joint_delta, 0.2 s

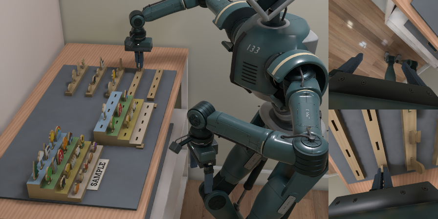R joints 68 94 -85 87 93 -73 -73, 328 -599 52, -1 1 -100, 90 -43 -1, 4. L joints 79 69 -79 124 -93 93 -126, 369 282 130, 0 0 -100, 0 -100 0, 110. Torso joints 370. Base. Camera 799 1442 1129, -23 -82 -53, -96 29 -2

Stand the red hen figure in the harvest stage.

R517512532537492452528496 B500500500
